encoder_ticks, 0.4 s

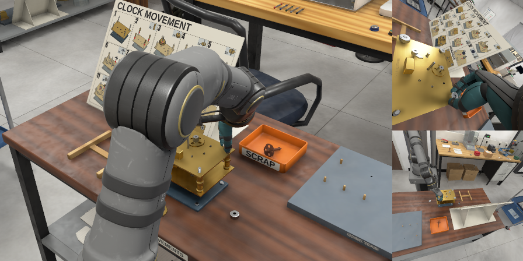R joints 2 15 16 108 27 27 -49, 502 152 119, -1 -1 -100, 77 63 -1, 10, tips 12 29 104, 20 50 105, 6 53 106. Torso joints 531. Base. Camera -143 -296 702, 63 52 -57, 63 -78 -1
2076,2215,2225,3281,2361,2357,1490,10,12,29,104,20,50,105,6,53,106,531,0,0,2048

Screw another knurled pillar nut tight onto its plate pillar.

1625,2186,1863,3320,1774,2318,2508,0,15,42,100,19,44,103,5,43,102,531,0,0,2048
